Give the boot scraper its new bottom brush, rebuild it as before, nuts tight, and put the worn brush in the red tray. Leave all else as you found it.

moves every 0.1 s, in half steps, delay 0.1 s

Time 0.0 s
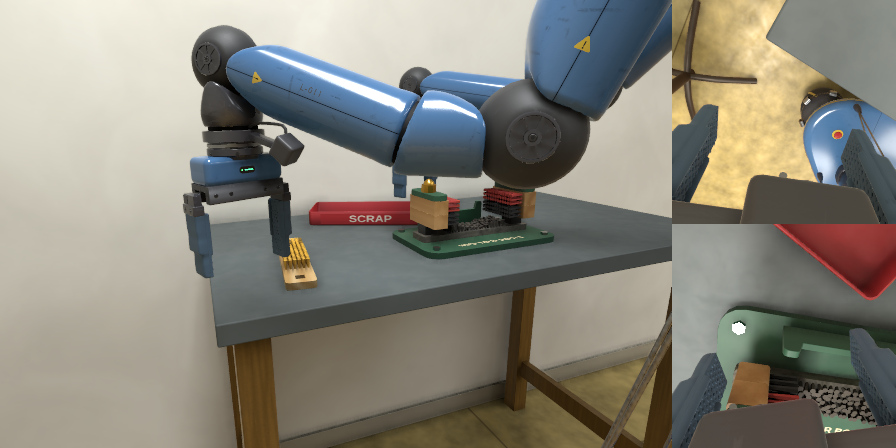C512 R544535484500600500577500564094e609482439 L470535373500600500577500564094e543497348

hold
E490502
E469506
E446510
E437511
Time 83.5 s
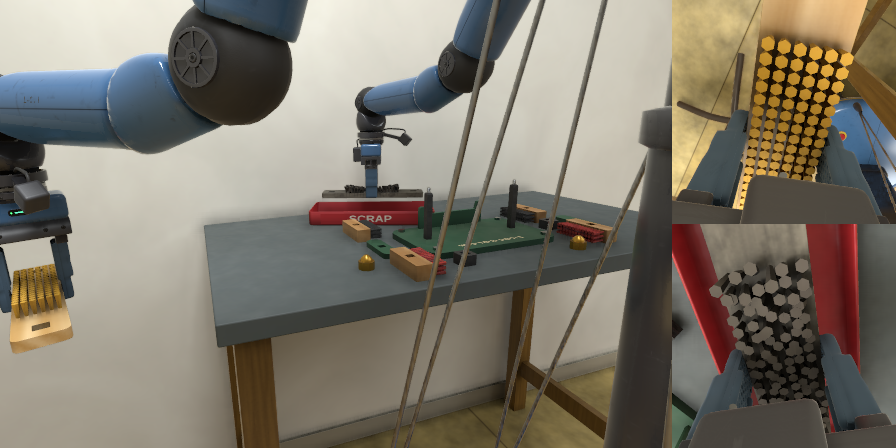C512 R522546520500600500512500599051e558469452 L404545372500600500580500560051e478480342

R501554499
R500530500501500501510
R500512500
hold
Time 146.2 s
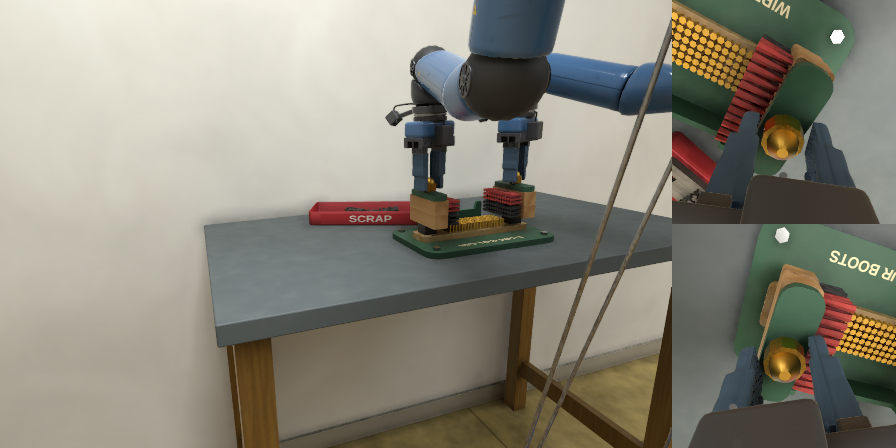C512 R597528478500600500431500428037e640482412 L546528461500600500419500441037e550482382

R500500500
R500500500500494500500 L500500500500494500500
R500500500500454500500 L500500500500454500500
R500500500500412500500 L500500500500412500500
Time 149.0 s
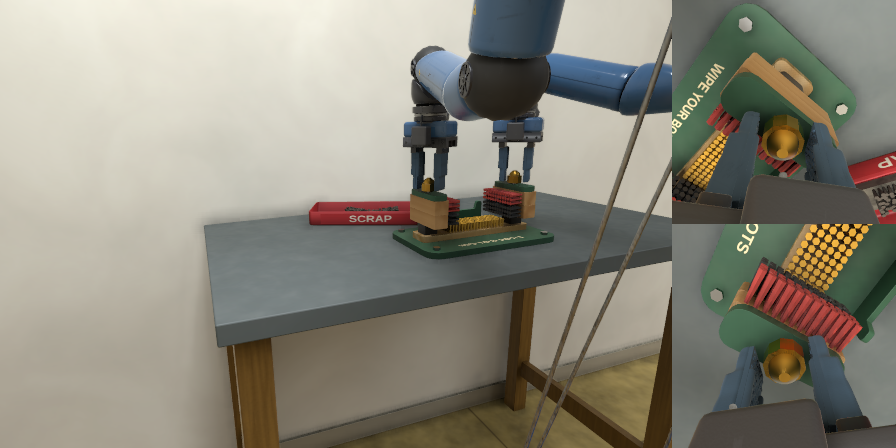C512 R597528478500600500405500533037e640482412 L546528461500600500413500548037e550482382

R500500500500430500500 L500500500500430500500
R500498500500466500500 L500498500502466501500
R500498500500488500500 L500498500502488501500
L501500498
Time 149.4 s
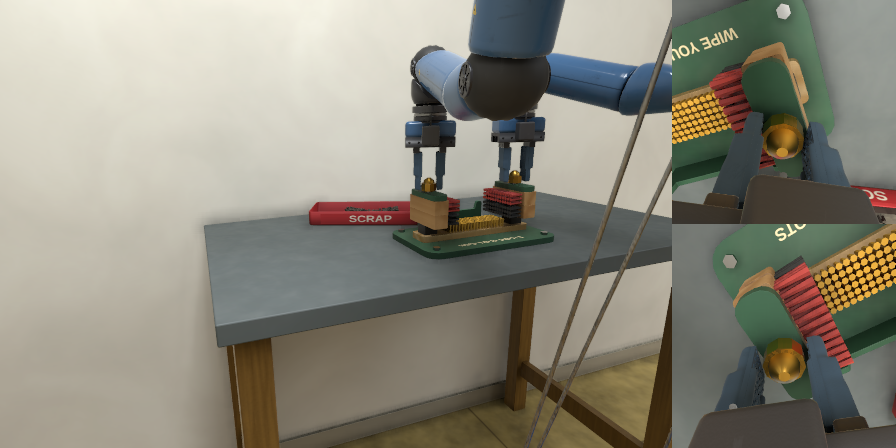C512 R597528478500600500400500499027e640482412 L546528461500600500401500516027e550482382

hold
L501500498500500500500
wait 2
R500500500500546500500 L501500498500546500500
R500500500500592500500 L501500498500594500500
R500500500500608500500 L500500500500610500500
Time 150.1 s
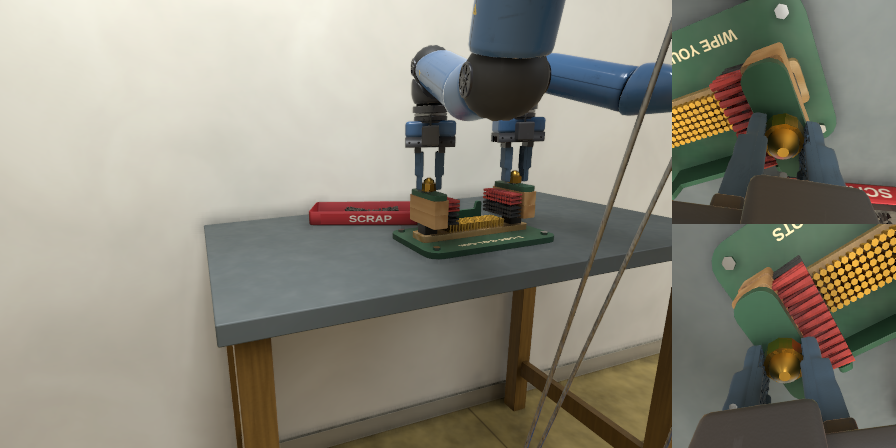C512 R597528478500600500403500523027e640482412 L546528461500600500408500539027e550482382

R500500500500610500500 L500500500500610500500
R500500500500610500500 L498500499500610500500
R500500500500610500500 L498500499500610500500
R500500500500610500500 L498500499500608500500
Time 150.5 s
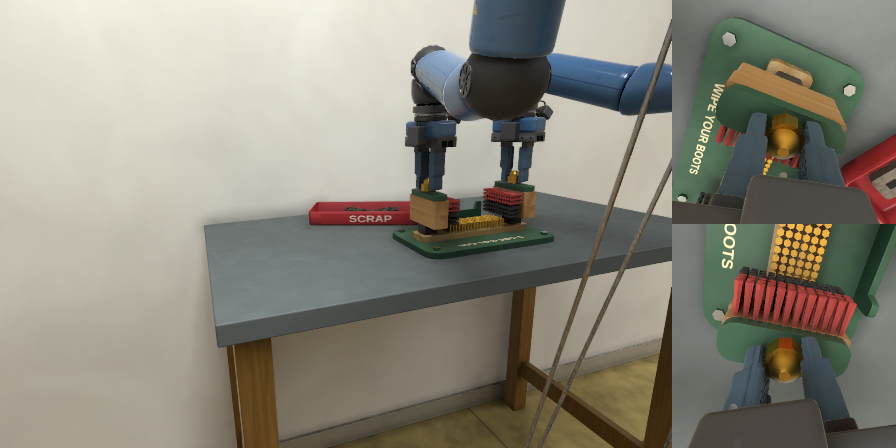C512 R597528478500600500451500587027e640482412 L546528461500600500467500595027e550482382

R500500500500610500500 L498500499500608500500
R500500500500610500500 L498500499500610500500
R500500500500610500500 L500500500500610500500
R500500500500610500500 L500500500500610500500
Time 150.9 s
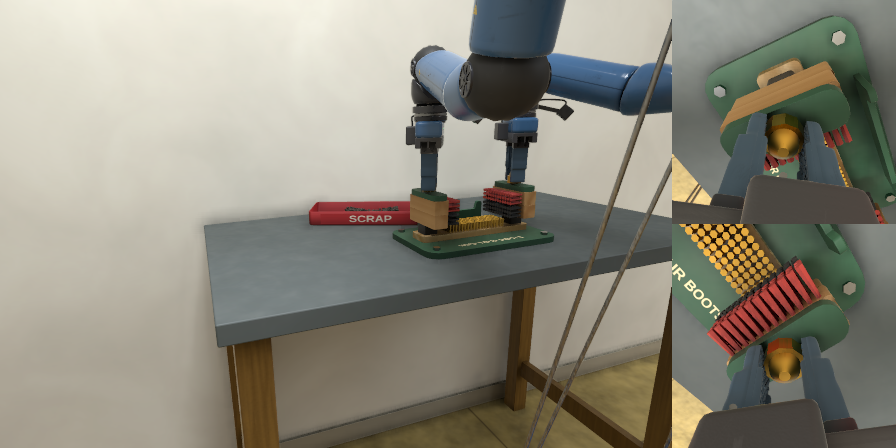C512 R597528478500600500532500595027e641482412 L546528461500600500548500588027e550482382

R500500500500608500500 L500500500500610500500
R500500500500608500500 L500500500500610500500
R500500500500610500500 L500500500500610500500
R499500502500610500500 L500500500500610500500
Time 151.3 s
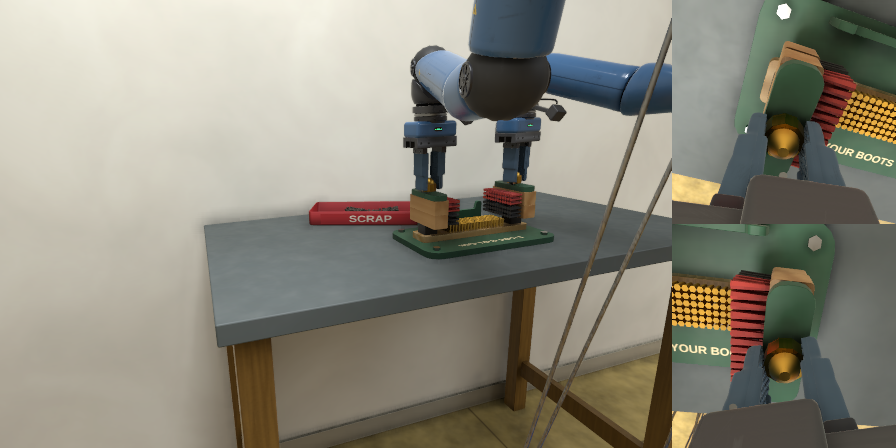C512 R597528477500600500587500549027e641482412 L546528461500600500594500533027e550482382

R499500502500610500500 L500500500500610500500
R499500502500610500500 L500500500500610500500
R500500500500610500500 L500500500500610500500
R500500500500610500500 L500500500500610500500
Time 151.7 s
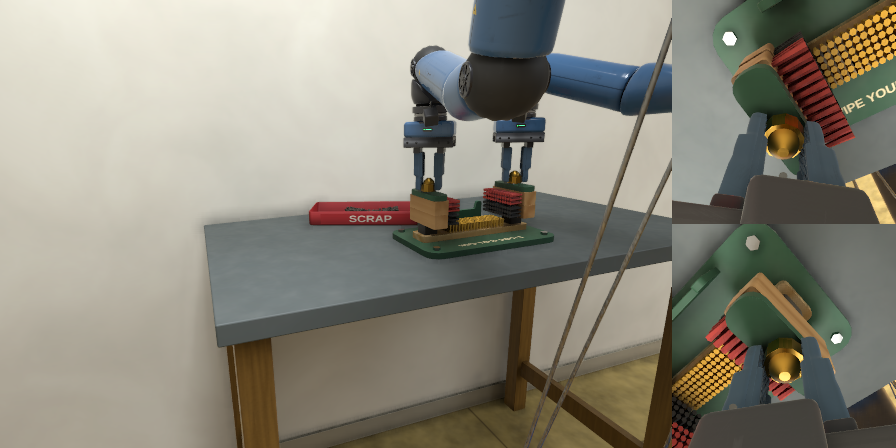C512 R597528477500600500591500458027e641482412 L546528461500600500582500443027e550482382

R500500500500610500500 L500500500500608500500
R500500500500610500500 L500500500500608500500
R500500500500610500500 L500500500500610500500
R500500500500608500500 L500500500500610500500
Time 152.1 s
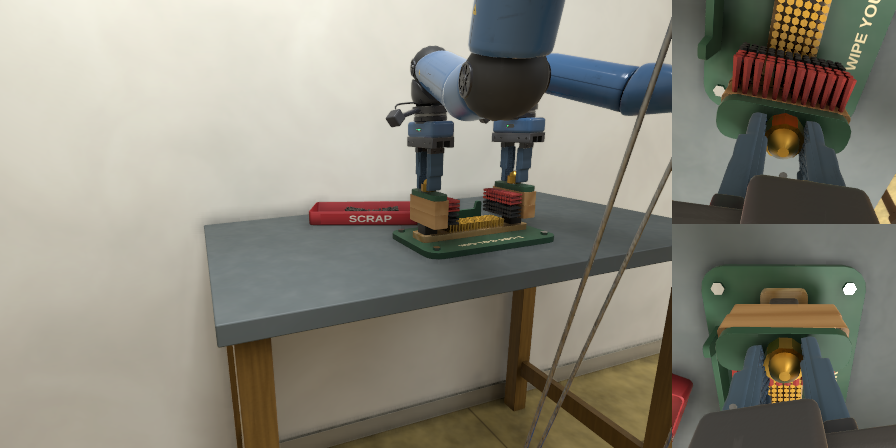C512 R597528478500600500530500405027e641482412 L546528461500600500513500401027e550482382

R500500500500608500500 L500500500500610500500
R500500500500610500500 L500500500500610500500
R500500500500604500500 L500500500500604500500
R500500500500570500500 L500500500500570500500
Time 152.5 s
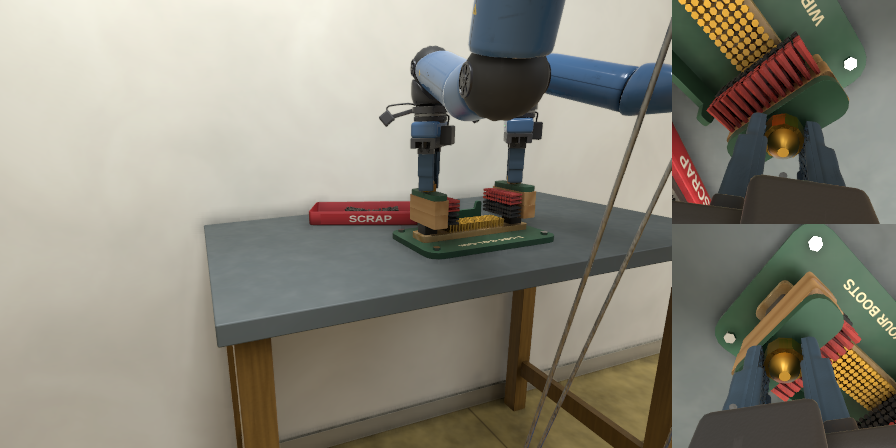C512 R597528478500600500450500413027e640482412 L546528461500600500436500423027e550482382

R500500500500534500510 L501500498500534500510
R500500500500512500500 L501500498500512500500
hold
hold
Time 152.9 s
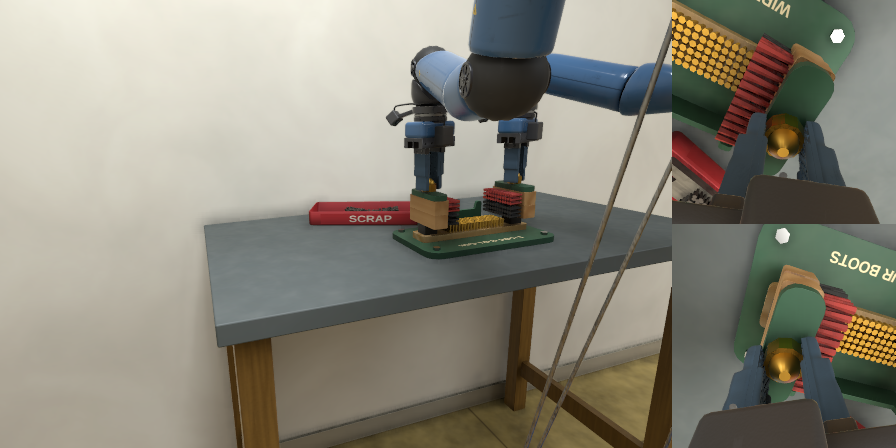C512 R597528478500600500430500428035e640482412 L546528461500600500419500441027e550482382

hold
hold
hold
hold
R500500500500454500500 L500500500500454500500
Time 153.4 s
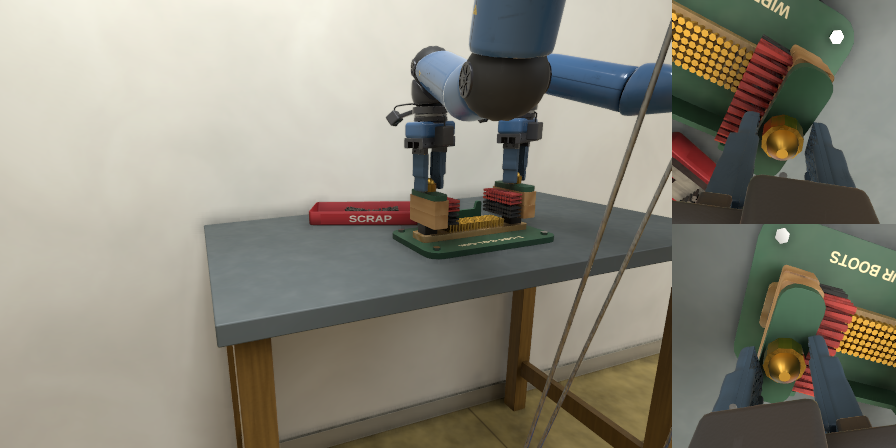C512 R597528478500600500431500428037e640482412 L546528461500600500419500441037e550482382

R501500498500408500500 L500500500500408500500
R501500498500392500500 L500500500500392500500
R500498500500390500500 L500500500500390500500
R500498500500390500500 L500498500500390500500
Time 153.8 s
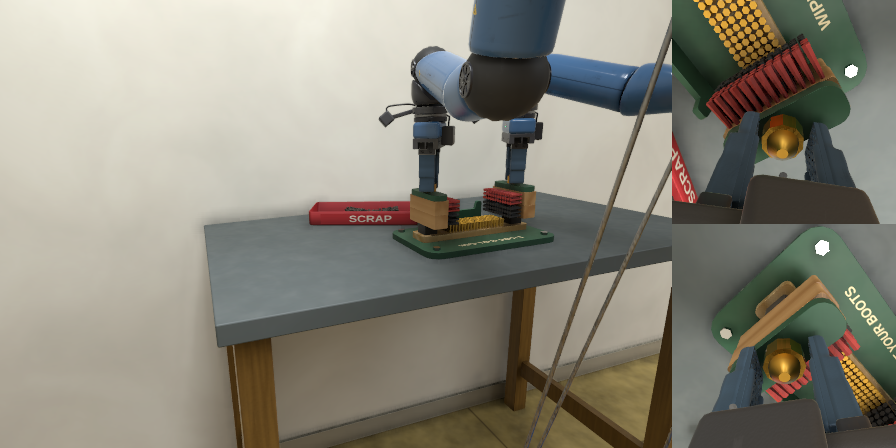C512 R597528478500600500500500400037e640482412 L546528461500600500482500402037e550482382

R500500500500392500500 L500498500500390500500
R500500500500392500500 L500500500500390500500
R500500500500390500500 L500500500500390500500
R501500498500390500500 L500500500500392500500
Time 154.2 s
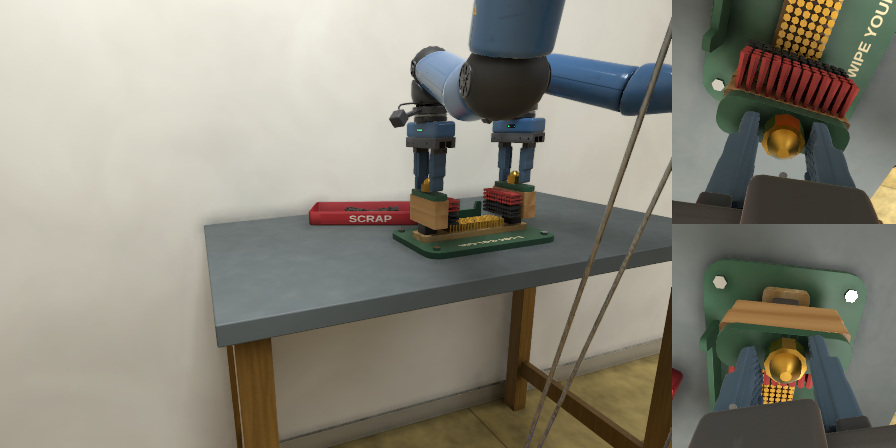C512 R596528478500600500574500432037e641482412 L546528461500600500561500421037e550482382

R501500498498390499500 L500500500500392500500
R500500500498390499500 L500500500500390500500
R500498500500390500500 L500498500500390500500
R500498500500390500500 L500498500500390500500
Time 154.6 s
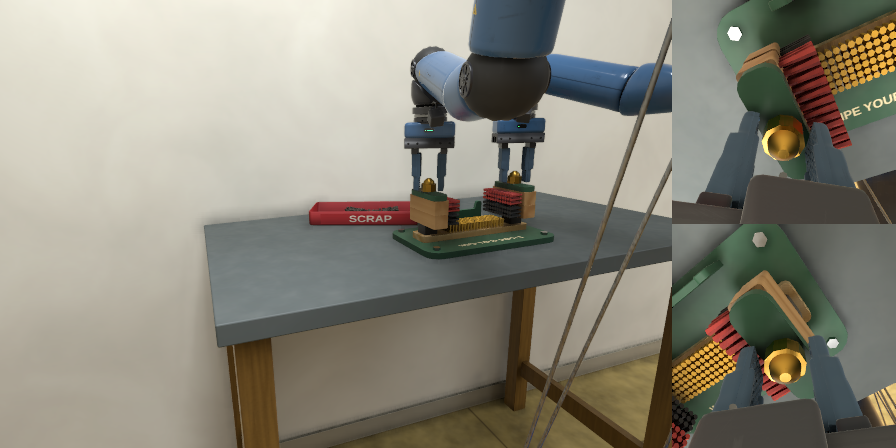C512 R597528478500600500600500499037e640482412 L546528461500600500598500482037e550482382

R500500500500390500500 L500500500500390500500
R500500500500392500500 L501500498500390500500
R500500500500392500500 L501498498500390500500
R500500500500390500500 L500500500500392500500
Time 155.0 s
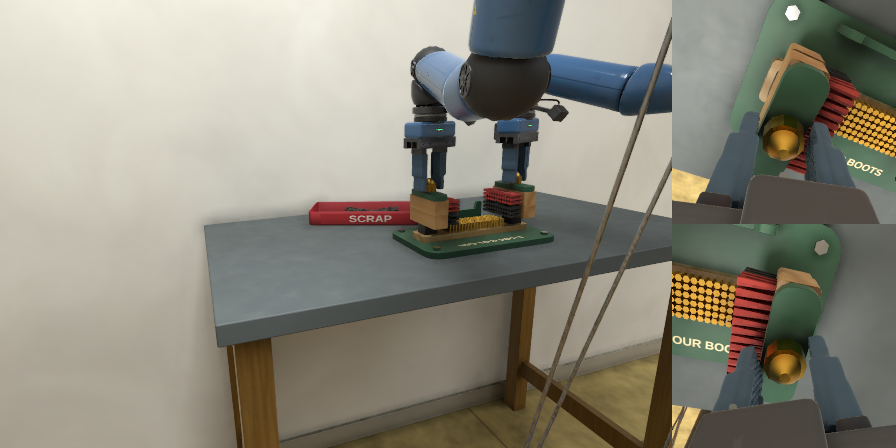C512 R597528478500600500560500580037e640482412 L546528461500600500572500569037e550482382

R500498500500390500500 L500500500500392500500
R500498500500390500500 L500500500500390500500
R500500500500390500500 L500500500500390500500
R500500500500390500500 L500498500500390500500
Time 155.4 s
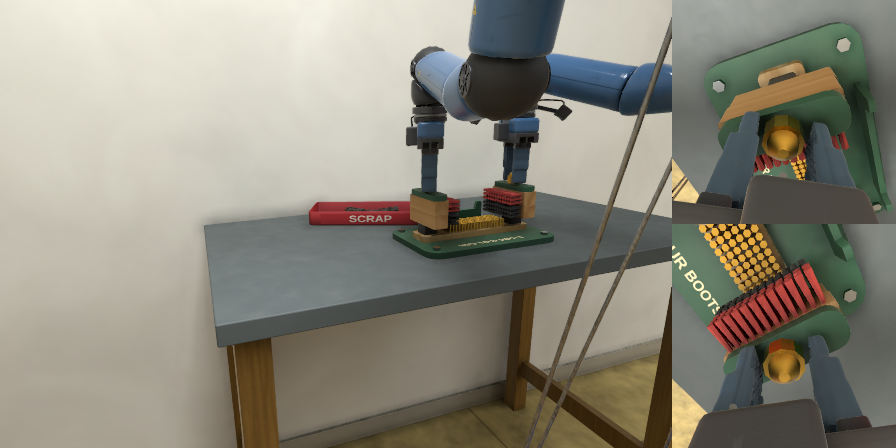C512 R597528478500600500480500598037e640482412 L546528461500600500498500600037e550482382

R500500500500392500500 L500498500502390501500
R501498498500392500500 L500500500502390501500
R501498498500390500500 L501500498500392500500
R500500500500390500500 L501500498500392500500
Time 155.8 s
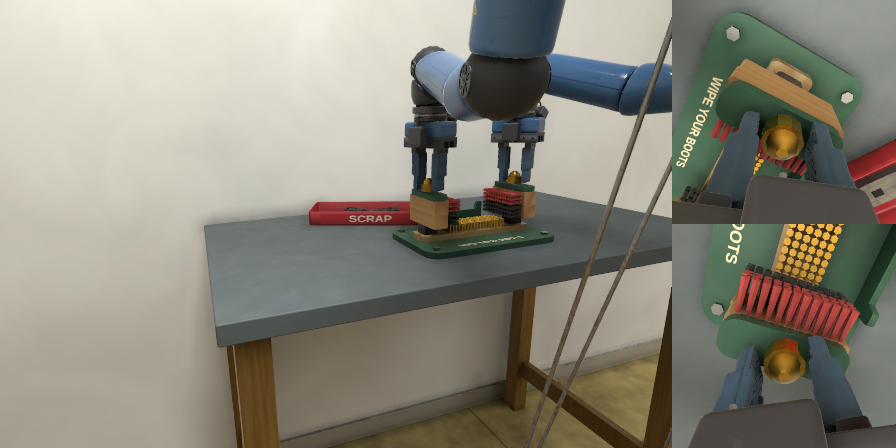C512 R597528478500600500414500551037e640482412 L546528461500600500424500565037e550482382

R500500500500396500479 L500500500500396500479
R500500500499430502500 L500500500500430500500
R500500500499466502500 L500498500500466500500
L500498500500488500500
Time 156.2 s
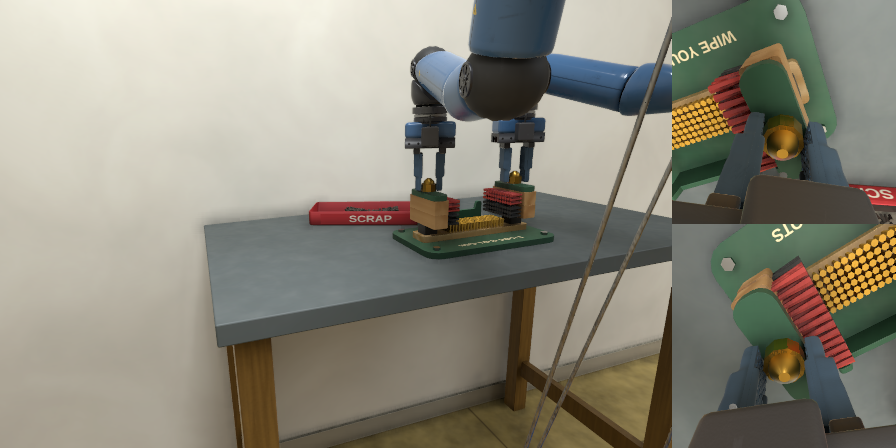C512 R597528478500600499400500499027e640482412 L546528461500600500401500517027e550482382

hold
hold
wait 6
R500500500500546500500 L499498502500546500500
R500500500500592500500 L499498502500592500500
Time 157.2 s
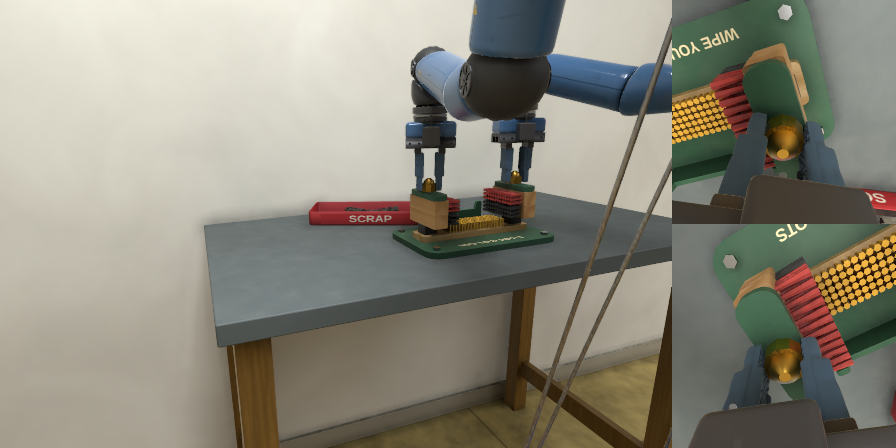C512 R597528478500600500400500504027e640482412 L546528461500600500402500521027e550482382

R500500500500608500500 L499498502500608500500
R500500500501608498500 L499498502500610500500
R500500500501610498500 L500498500500612500500
R500500500500610500500 L500498500500612500500
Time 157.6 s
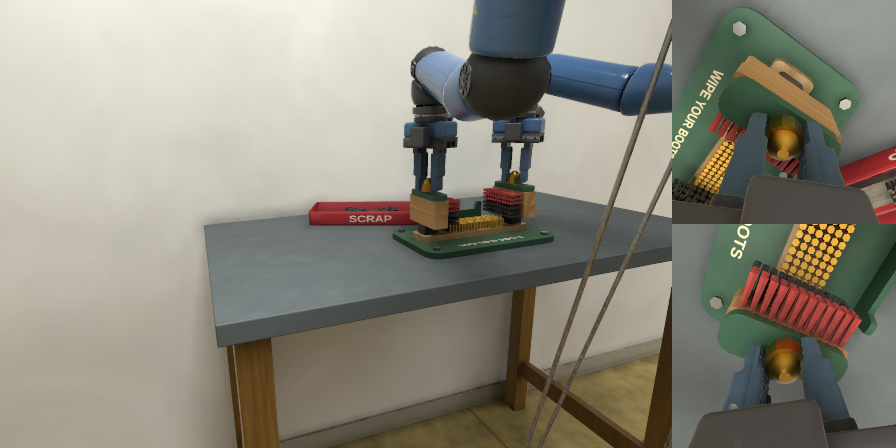C512 R597528478500600500434500575027e641482412 L546528461500600500448500585027e550482382

R500500500500610500500 L500498500500610500500
R500500500500610500500 L500498500500610500500
R500500500500610500500 L500498500500610500500
R500500500500610500500 L500498500500608500500
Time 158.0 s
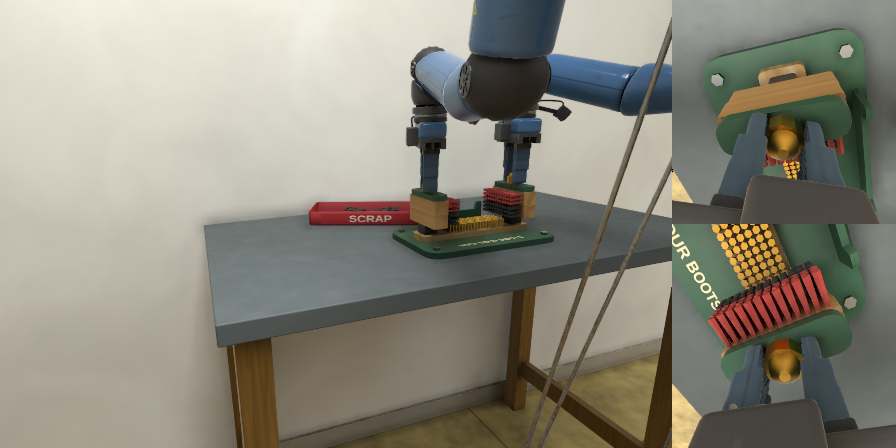C512 R597528478500600500512500599027e641482412 L546528461500600500529500596027e550482382

R500500500498610499500 L500498500500608500500
R500500500498608499500 L500498500500610500500
R500500500500608500500 L500498500500610500500
R500500500500610500500 L500498500500610500500
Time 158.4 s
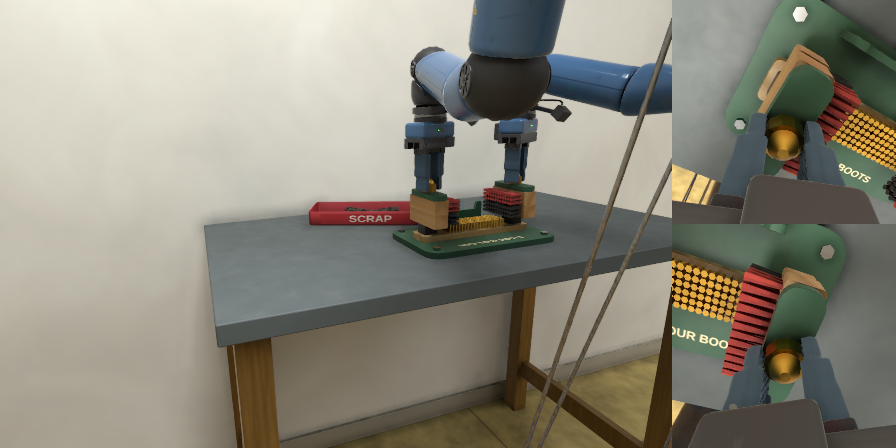C512 R597528478500600500581500558027e641482412 L546528461500600500590500543027e550482382

R500500500500610500500 L500498500500610500500
R500500500500610500500 L500498500500610500500
R500500500500610500500 L500498500500610500500
R500500500500610500500 L500498500500610500500
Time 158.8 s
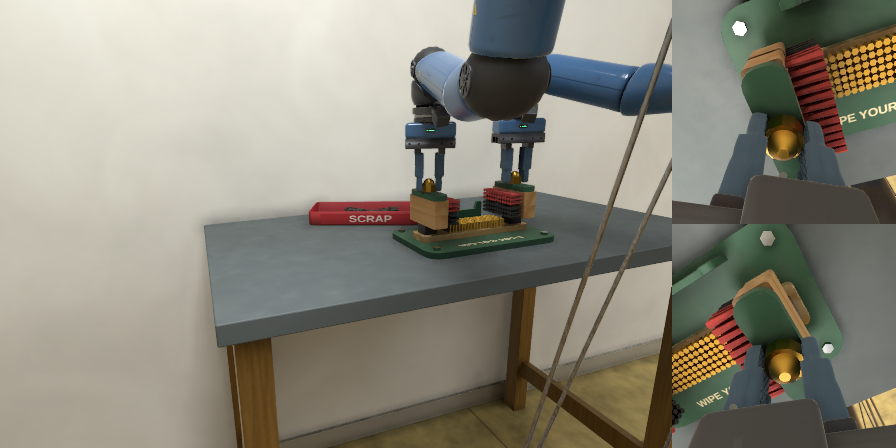C512 R597528478500600500598500478027e641482412 L546528461500600500592500462027e550482382

R500500500499610502500 L500498500500610500500
R500500500499610502500 L500498500500610500500
R500500500500610500500 L500498500500610500500
R500500500500610500500 L500498500500610500500
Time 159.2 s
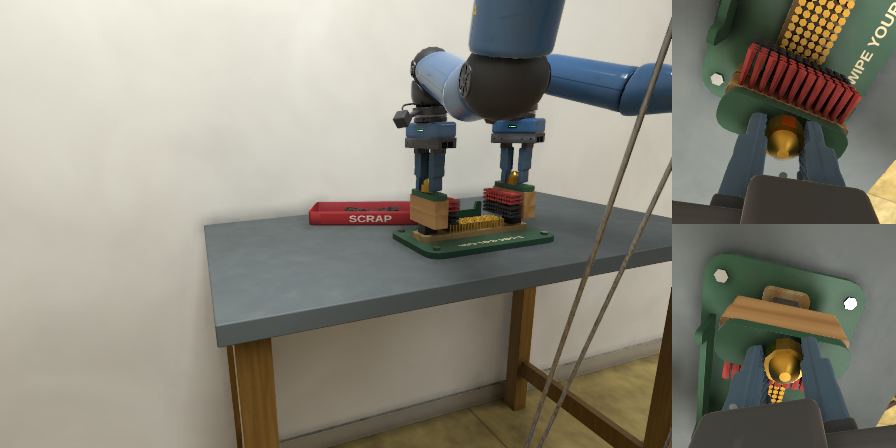C512 R597528478500600500549500413027e640482412 L546529461500600500533500406027e550482382

R500500500500610500500 L500498500500610500500
R500500500500610500500 L499498502500610500500
R500500500500610500500 L499498502500608500500
R500500500500602500500 L499498502500602500500
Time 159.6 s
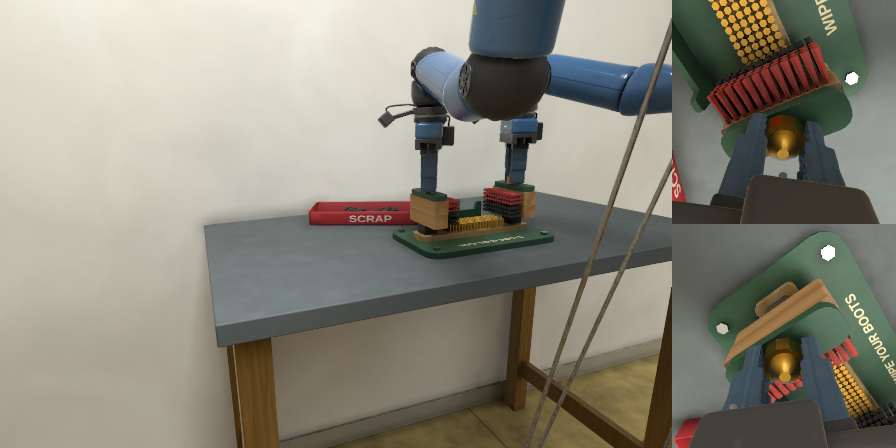C512 R597528478500600500468500405027e640482412 L546529461500600500452500412027e550482382

R500500500500570500500 L499498502500570500500
R500500500500534500510 L499498502500534500510
R500500500500512500500 L499498502500512500500
hold
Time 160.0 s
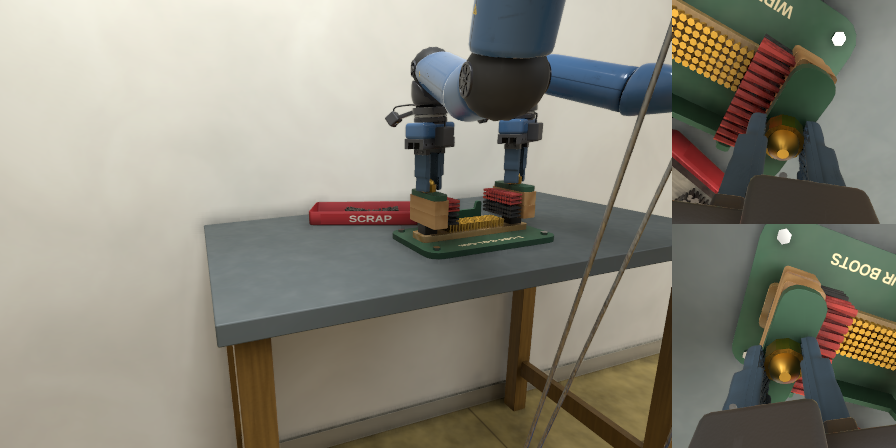C512 R597528478500600500431500428027e640482412 L546529461500600500419500441027e550482382

L499498502500500500500
hold
hold
hold
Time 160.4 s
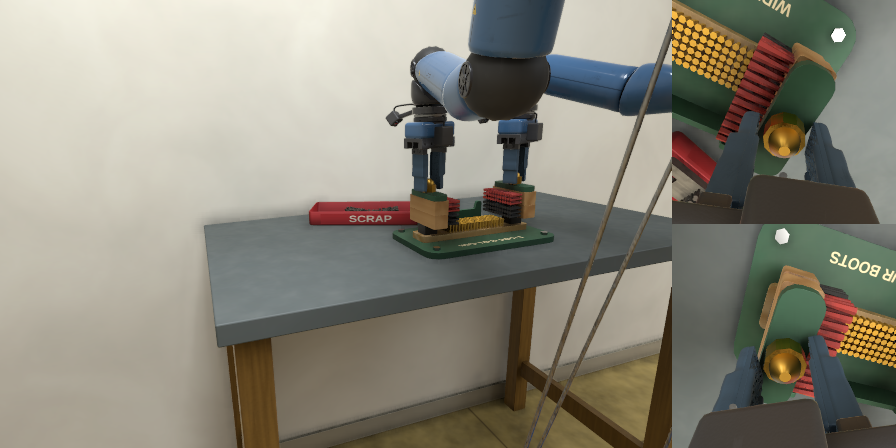C512 R597529478500600500430500428037e640482412 L546528461500600500419500441037e550482382

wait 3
L501500498
hold
L501500498
hold
hold
R500498500502454501500 L500500500500454500500
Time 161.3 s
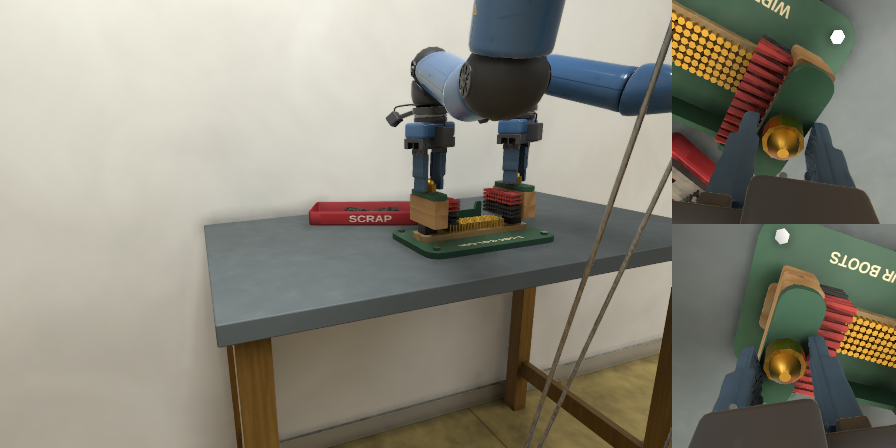C512 R597529478500600500431500428037e640482412 L546528461500600500419500441037e550482382

R500498500502408501500 L500500500500408500500
R501500498500392500500 L500498500500392500500
R501500498498390499500 L500498500500390500500
R500500500500390500500 L500500500500390500500
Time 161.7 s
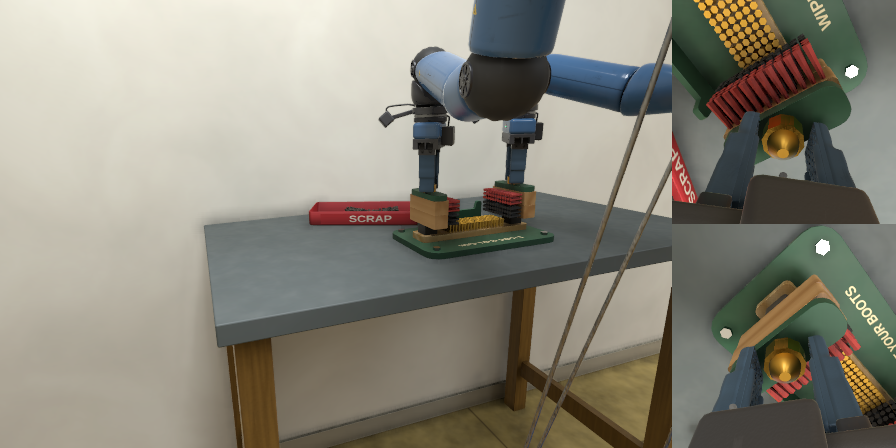C512 R597528477500600500499500400037e641482412 L546528461500600500482500402037e550482382

R500500500500390500500 L500500500500390500500
R500500500500392500500 L501500498500390500500
R500498500500392500500 L501500498500392500500
R500498500500390500500 L500500500500392500500
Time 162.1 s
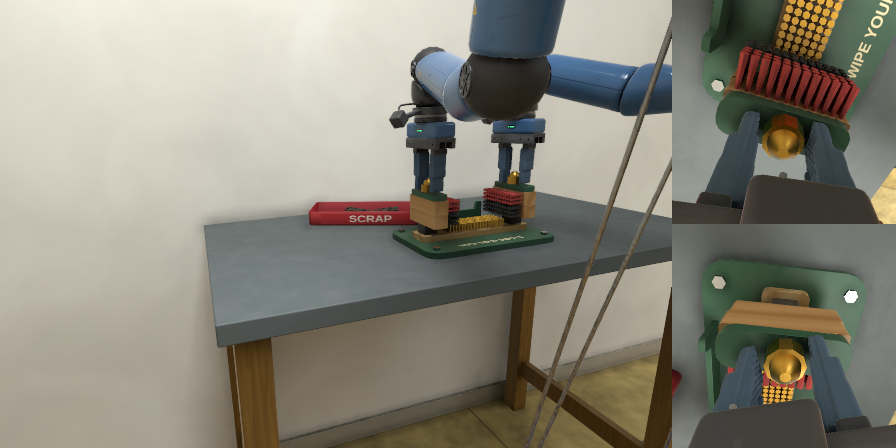C512 R597528478500600500573500432037e641482412 L546529461500600500561500420037e550482382

R500500500500390500500 L500498500500390500500
R500500500500390500500 L500498500500390500500
R500500500500390500500 L500500500500390500500
R501500498500392500500 L500500500500390500500
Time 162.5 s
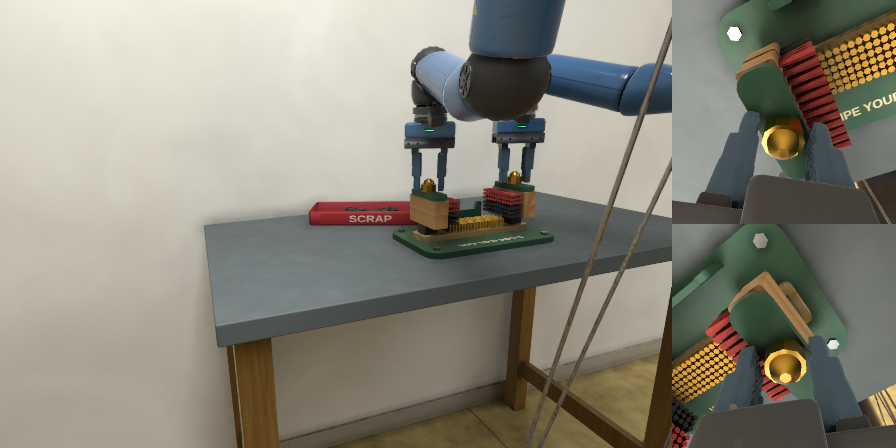C512 R597529478500600500600500510037e641482412 L546529461500600500600500492037e550482382

R501500498500392500500 L500500500500392500500
R500498500500390500500 L500500500500390500500
R500498500500390500500 L500498500500390500500
R500500500500390500500 L500498500500390500500
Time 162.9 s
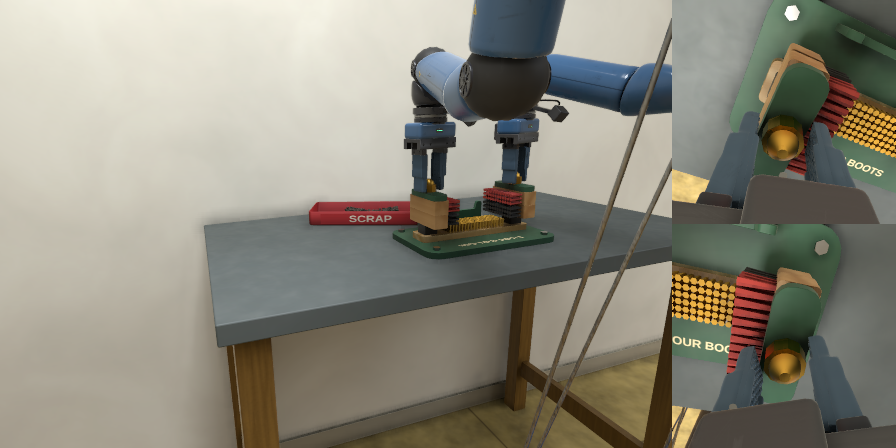C512 R597528478500600500560500580037e641482412 L546528461500600500573500569037e550482382

R500500500500390500500 L501500498500390500500
R500500500500390500500 L501500498500390500500
R500498500500390500500 L500500500500392500500
R500498500502390501500 L500498500502392501500
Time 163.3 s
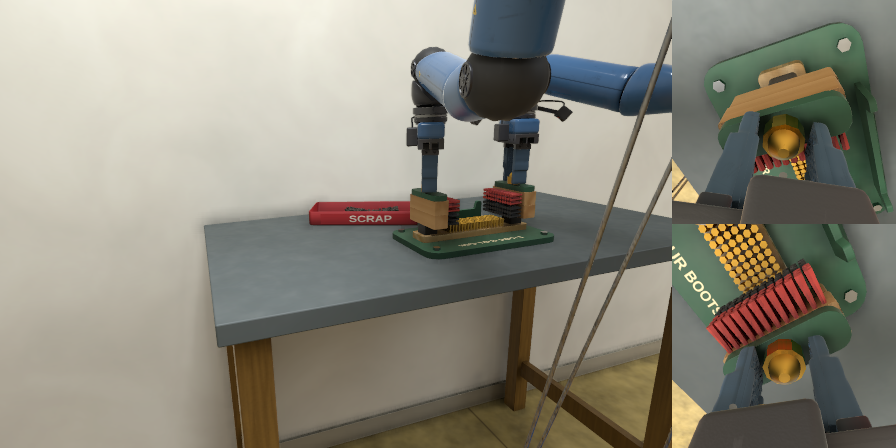C512 R597529478500600499491501600037e641482412 L546529461500600500508500600037e550482382

R500500500502390501500 L500498500502390501500
R501500498500392500500 L500500500500390500500
R501500498500392500500 L500500500500390500500
R500500500500390500500 L500500500500390500500
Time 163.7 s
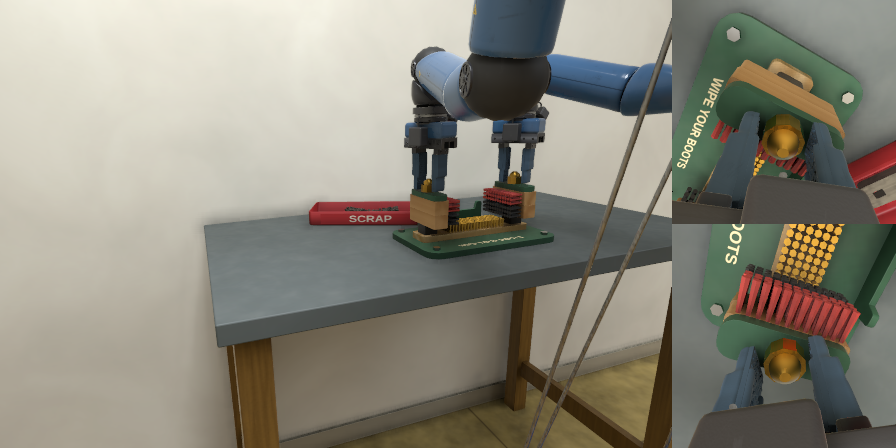C512 R597528478500600500414500552037e641482412 L546528461500600500424500565037e550482382

R500500500500396500479 L500500500500398500479
R500498500500430500500 L500500500500430500500
R500498500500466500500 L501498498500466500500
L501498498500488500500
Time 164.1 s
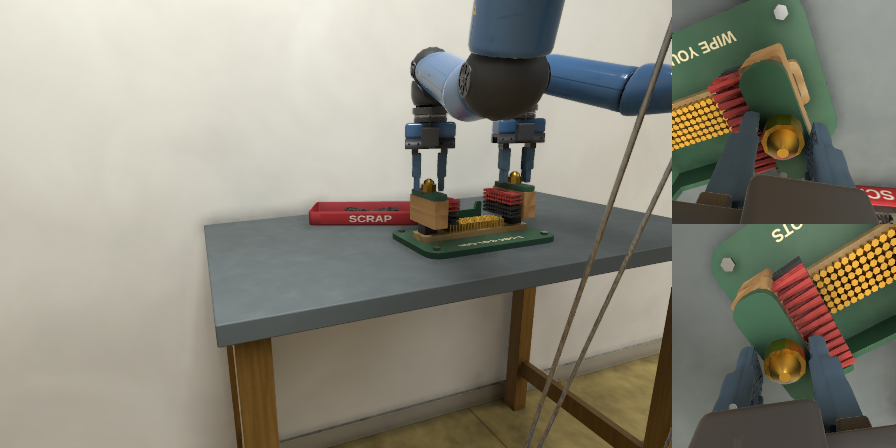C512 R597528478500600500400500501037e641482412 L546529461500600500402500519037e550482382

hold
L500500500
hold
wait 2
R500500500500546500500 L500500500500546500500
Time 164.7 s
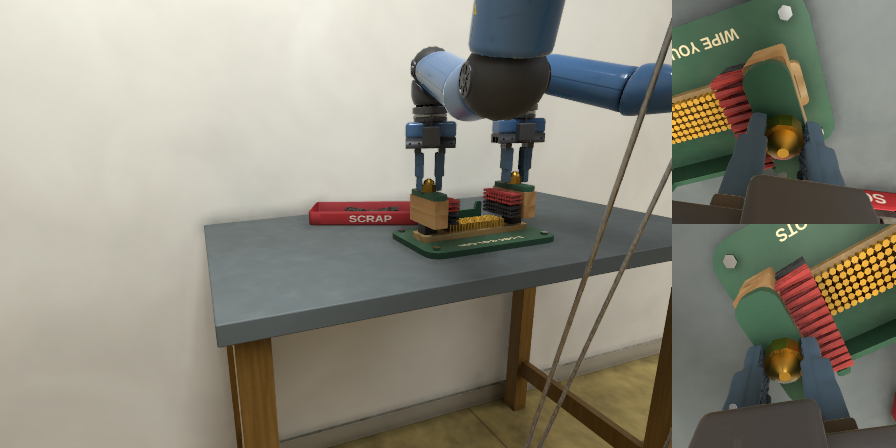C512 R597528478500600500400500499027e640482412 L546528461500600500401500516027e550482382

R500500500500592500500 L500500500500592500500
R500500500500608500500 L500500500500608500500
R500500500500608500500 L500500500500610500500
R500500500500610500500 L500500500500610500500
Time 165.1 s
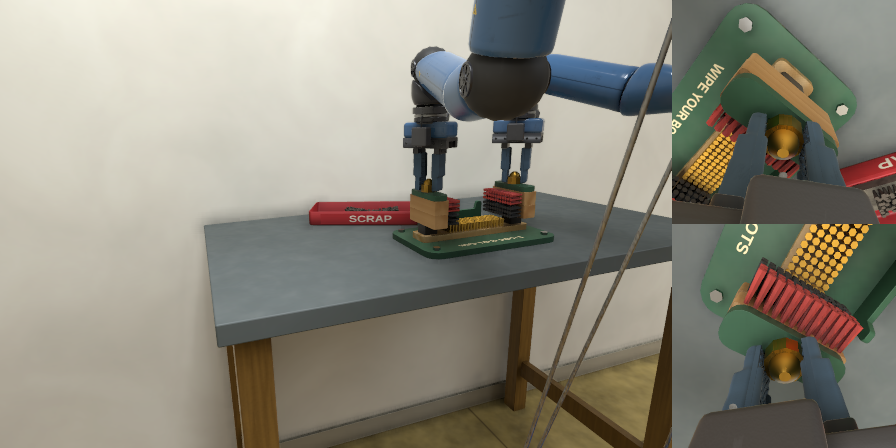C512 R597528478500600500427500568027e641482412 L546528461500600500440500580027e550482382

R500500500500610500500 L500500500500610500500
R500500500500610500500 L500500500500610500500
R500500500500610500500 L500500500500610500500
R500500500500610500500 L500500500500610500500
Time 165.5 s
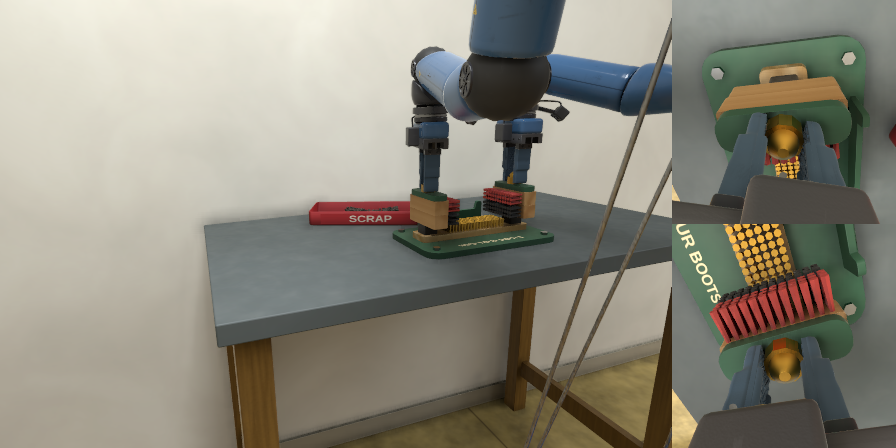C512 R597528478500600500502500600027e641482412 L546528461500600500519500598027e550482382

R500500500500610500500 L500500500500610500500
R500500500500608500500 L500500500500610500500
R500500500500608500500 L500500500500610500500
R500500500500610500500 L500500500500608500500
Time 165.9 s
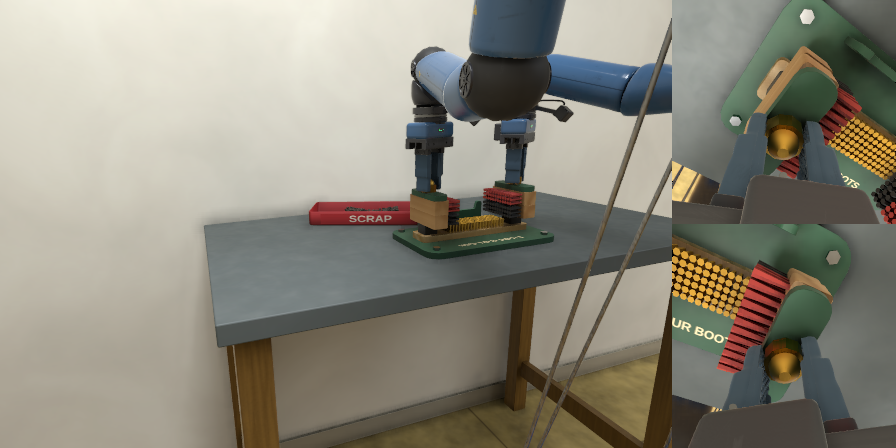C512 R597528478500600500575500566027e641482412 L546528461500600500586500552027e550482382

R500500500500610500500 L500500500500608500500
R500500500500610500500 L500500500500610500500
R500500500500610500500 L500500500500610500500
R500500500500610500500 L500500500500610500500
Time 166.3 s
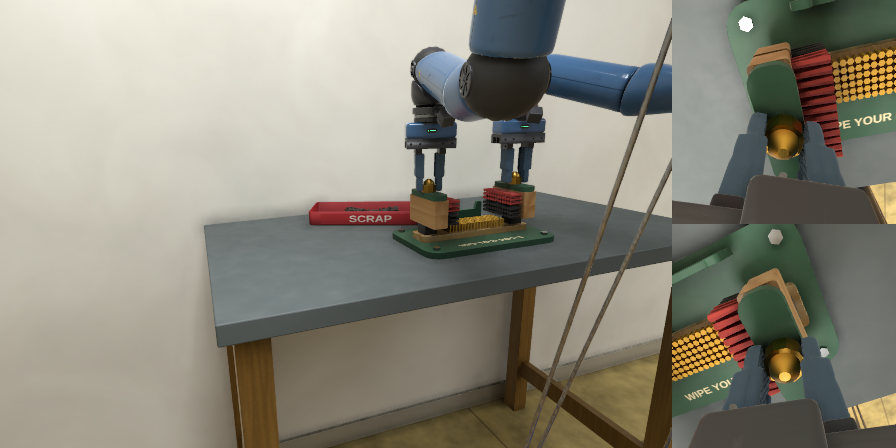C512 R597529478500600500599500489027e641482412 L546529461500600500596500472027e550482382

R500500500500610500500 L500500500500610500500
R500500500500610500500 L500500500500610500500
R500500500500610500500 L500500500500610500500
R500500500500610500500 L500500500500610500500
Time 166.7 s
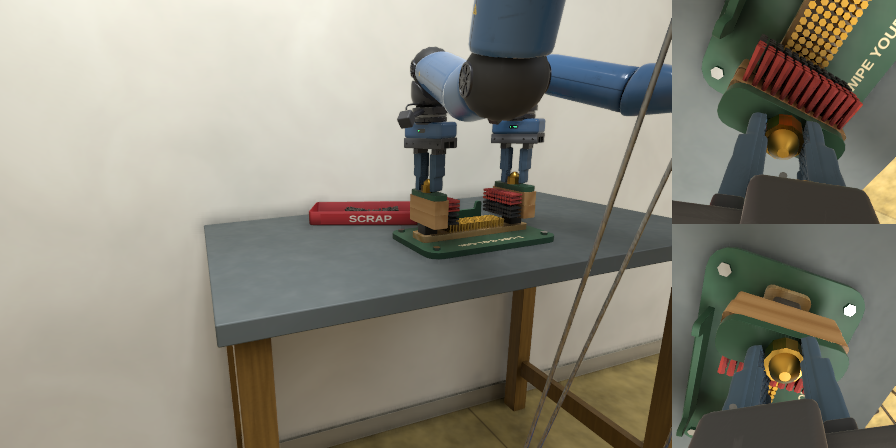C512 R597529478500600500558500419027e641482412 L546529461500600500543500410027e550482382

R500500500500610500500 L500500500500610500500
R500500500500610500500 L500500500500610500500
R500500500500606500500 L500500500500606500500
R500500500500590500500 L500500500500590500500
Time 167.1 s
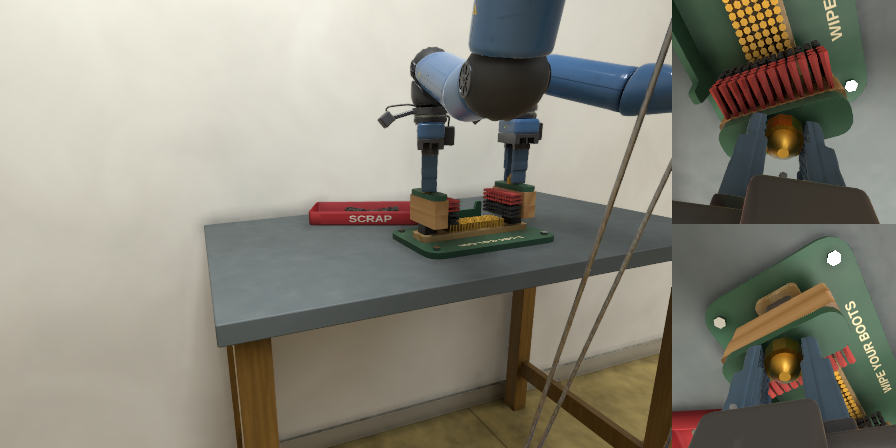C512 R597529478500600500480500402027e640482412 L546529461500600500463500407027e550482382

R500500500500566500500 L500500500500566500500
R500500500500538500500 L500500500500538500500
hold
hold
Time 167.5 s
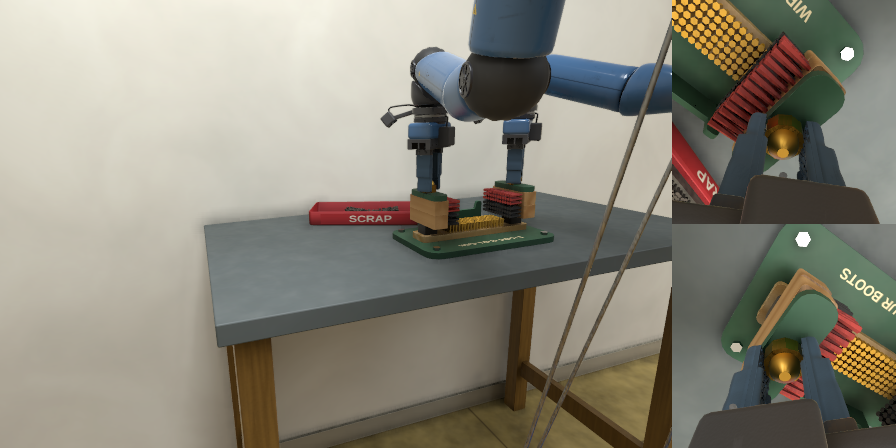C512 R597529478500600500452500412027e640482412 L546529461500600500437500422027e550482382

R500500500500536500500 L500500500500534500500
R500500500500562500500 L500500500500560500500
R500500500500544500500 L500500500500546500500
R500500500500518500500
